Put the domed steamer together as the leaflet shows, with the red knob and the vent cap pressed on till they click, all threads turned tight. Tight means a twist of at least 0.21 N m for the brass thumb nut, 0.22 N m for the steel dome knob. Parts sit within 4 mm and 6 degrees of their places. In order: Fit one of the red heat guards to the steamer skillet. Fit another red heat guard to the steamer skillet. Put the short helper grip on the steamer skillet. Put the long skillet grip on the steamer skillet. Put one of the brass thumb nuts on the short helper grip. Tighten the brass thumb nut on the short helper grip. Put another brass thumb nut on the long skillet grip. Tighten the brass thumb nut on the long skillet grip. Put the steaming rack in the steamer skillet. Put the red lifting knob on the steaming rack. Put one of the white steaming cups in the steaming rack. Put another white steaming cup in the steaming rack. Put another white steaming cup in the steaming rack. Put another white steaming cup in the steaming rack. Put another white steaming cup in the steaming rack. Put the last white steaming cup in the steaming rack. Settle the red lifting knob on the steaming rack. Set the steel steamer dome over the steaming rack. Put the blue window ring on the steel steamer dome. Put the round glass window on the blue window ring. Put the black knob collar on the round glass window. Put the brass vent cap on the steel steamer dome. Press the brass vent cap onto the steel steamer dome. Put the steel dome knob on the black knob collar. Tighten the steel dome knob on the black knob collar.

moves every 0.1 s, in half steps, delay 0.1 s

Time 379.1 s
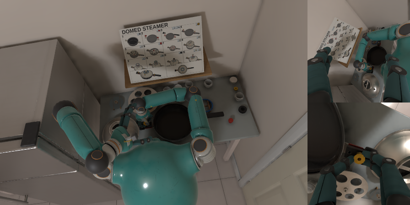C559 R449811399498600500413499451018t500481645i512516646m488517646e523759414 L464689339547545576537568437126t500575645i512426647m488426647e391679351

R500502500500492500500t500498500i500502500m500502500
R500502500500484500500t500497500i500503500m500503500
R500500500500448500500t500497500i500503500m500504500
R500498500500412500500i500503500
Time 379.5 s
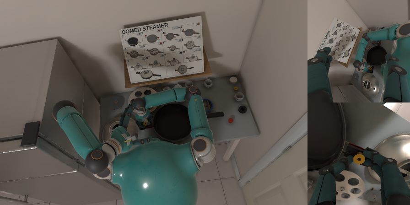C559 R449811399498600500430499429025t500478645i512519646m488520646e523759414 L464689339547545576537568437126t500575645i512426647m488426647e390679351

R498496501500394500500
R498496501500390500500i500503500m500502500
R500496500500390500500t500499500
R500498500500390500500i500502500
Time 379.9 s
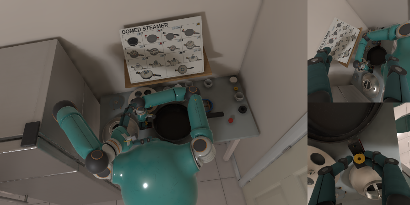C559 R449810399499600500495500400028t500477645i512522646m488522646e522758414 L464689339547545576537568437126t500575645i512426647m488426647e391679351

R498498501500390500500m500501500
R498498501500390500500t500499500
R499498498500390500500
R499498498498392501500
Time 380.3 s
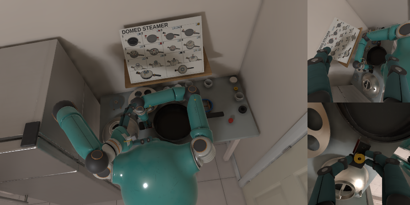C559 R448810399501600500577500436030t500476645i512523646m488523646e521757414 L464689339547545576537568437126t500575645i512426647m488426647e391679351

R499500498498390501500
R500500500500390503500
R502500499500388503500
R502500499498390501500
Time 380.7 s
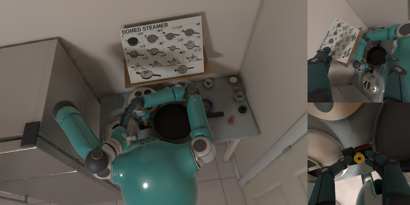C559 R448810399500600500600500503030t500476645i512523646m488523646e522757414 L464689339547545576537568437126t500575645i512426647m488426647e391679351

R500500500498390501500
R499500498498390501500
R502500499498390501500
R502500499500390500500
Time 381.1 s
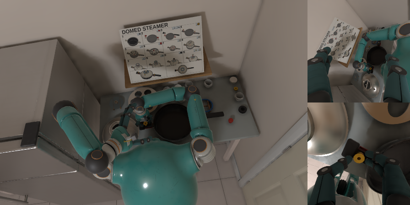C559 R449810399500600500557500582030t500476645i512523646m488523646e522757414 L464689339547545576537568437126t500575645i512426647m488426647e390679351

R502500499501390502500
R500500500500388503500
R501500502498390501500
R501500502498390501500
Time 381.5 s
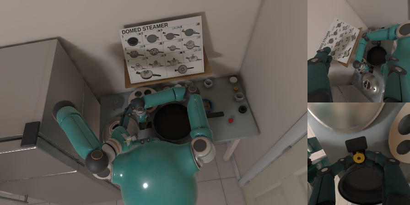C559 R449809399500600500478500598030t500476645i512523646m488523646e522757414 L464689339547545576537568437126t500575645i512426647m488426647e391679351

R500500500498390501500
R502500499498390501500
R502500499500392500500
R501500502500388500500
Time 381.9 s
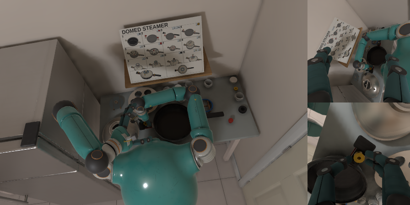C559 R449809399500600500419500559030t500476645i512523646m488523646e522757414 L464689339547545576537568437126t500575645i512426647m488426647e390679351

R498500501498388501500
R500500500498398501500
R500500500500436500500
R501500502500478500500
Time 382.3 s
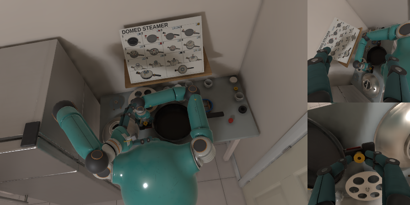C559 R449809399500600500400500492030t500476645i512523646m488523646e522757414 L464689339547545576537568437126t500575645i512426647m488426647e390679351

hold
hold
R500500500500500500500t500503500i500496500m500497500
Rt500504500m500496500
Ri500496500
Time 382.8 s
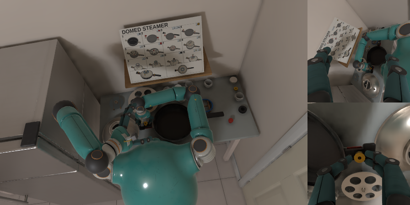C559 R449809399500600500400500492025t500478645i512520646m488521646e522757414 L464689339547545576537568437126t500575645i512426647m488426647e390679351

Rt500504500i500495500m500496500
Rt500504500i500500501m500496500
Rm500496500
Rt500499500i500501499m500496500
Rt500504499i500494498m500497499
Rt500510496i500489496m500493497
R500502500t500509497i500492498m500494498
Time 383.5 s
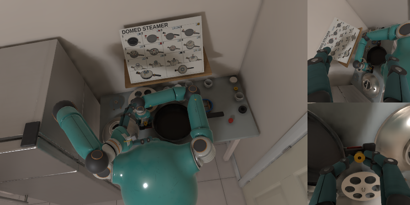C559 R449809399500600500400500492019t500482645i512518646m488517646e522757414 L464689339547545576537568437126t500575645i512426647m488426647e390679351

R500502500500508500500t500510497i500492498m500493498
R500500500500546500500t500510496i500491497m500493497
R502500499502588499500t500511496m500492497
R502502499502606499500i500490497
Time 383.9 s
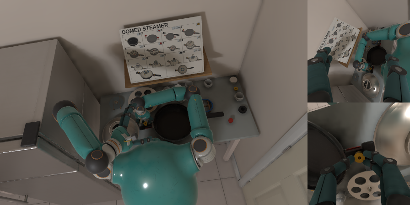C559 R449810399500600500406500535018t500482645i512518646m488517646e522757414 L464689339547545576537568437126t500575645i512426647m488426647e390679351

R499502498502610499500t500511496
R499500498500610500500m500492497
R500500500500612500500t500513495i500489497m500490497
R500502500502612499500t500514494i500488496
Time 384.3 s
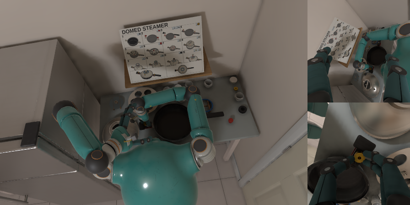C559 R449810399500600500454500589018t500482645i512518646m488516646e522757414 L464689339547545576537568437126t500575645i512426647m488426647e390679351

R499502498502612499500
R499500498502610499500t500515494m500490496
R498502501500610500500i500488496
R498502501500612500500
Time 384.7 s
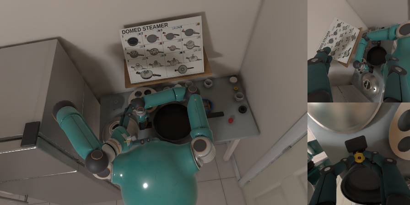C559 R449810398499600500545500589018t500482645i512518646m488516646e522757414 L464689339547545576537568437126t500575645i512426647m488426647e390679351

R498500501500612497500
R498502501500610497500
R500502503502612499500
R500500503502612499500
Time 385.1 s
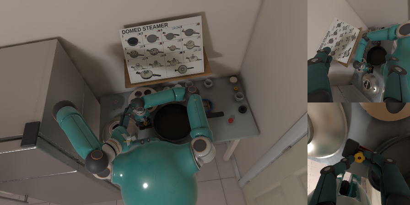C559 R448810399500600500596500527018t500482645i512518646m488516646e522757414 L464689339547545576537568437126t500575645i512426647m488426647e390679351

R500502503502610499500
R501502502502610499500
R501502502502610499500
R503502503499612498500
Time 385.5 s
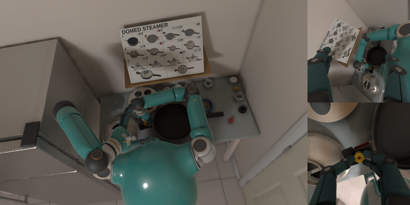C559 R448810399500600501590501456018t500482645i512518646m488516646e522758414 L464689339547545576537568437126t500575645i512426647m488426647e390679351

R503500503499612498500
R501500502502612499500
R501502502502612499500
R503502500502612499500
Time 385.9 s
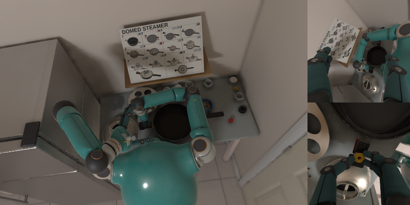C559 R448810399500600501527501404018t500482645i512518646m488516646e522758413 L464689339547545576537568437126t500575645i512426647m488426647e390679351

R503500500499612498500
R503502500499610498500
R503502500502612499500
R503500500502612499500
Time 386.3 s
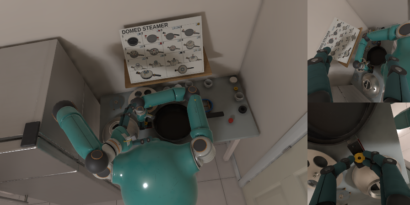C559 R449810399500600501446500416018t500482645i512518646m488516646e522758413 L464689339547545576537568437126t500575645i512426647m488426647e390679351

R502502499500602500500
R502502499500564500500
R502500499500524500500
hold
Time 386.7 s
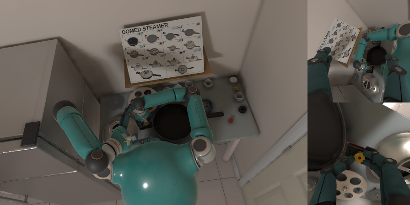C559 R449810399500600501412500452018t500482645i512518646m488516646e522759413 L464689339547545576537568437126t500575645i512426647m488426647e390679351

hold
R500502500500496500500t500511496i500491497m500492497
R500502500500494500500t500504499i500497499m500497499
R500502500500492500500t500499500i500501500m500501500
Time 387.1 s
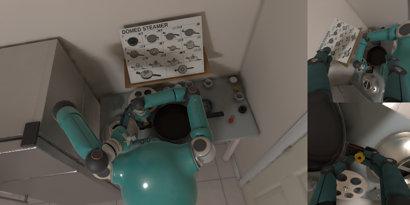C559 R449810399500600501413500450018t500482645i512518646m488516646e522759413 L464689339547545576537568437126t500575645i512426647m488426647e391679351

R500502500500484500500t500498500i500502500m500502500
R500502500498450501500t500497500i500503500m500503500
R500500500498412501500t500497500i500503500m500504500
R500498500498394501500t500497500
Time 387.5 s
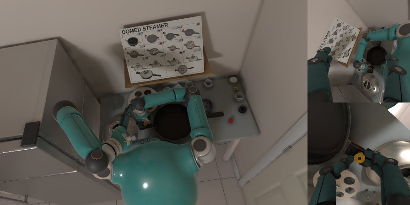C559 R449810399500600500446500416026t500478645i512522647m488520646e522759414 L464689339547545576537568437126t500575645i512426647m488426647e390679351

R498498501498390501500t500499500
R498500501500390503500t500499500m500502500
R499500498501390502500t500499500
R499500498500390500500t500498500
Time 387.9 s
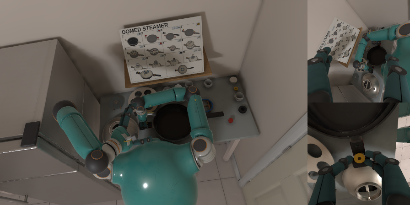C559 R449810399500600500515500401028t500477645i512523647m488522646e522758414 L464689339547545576537568437126t500575645i512426647m488426647e391679351

R499500498500390500500
R500500500498392501500m500501501
R500500500498390501500
R500500500498388501500
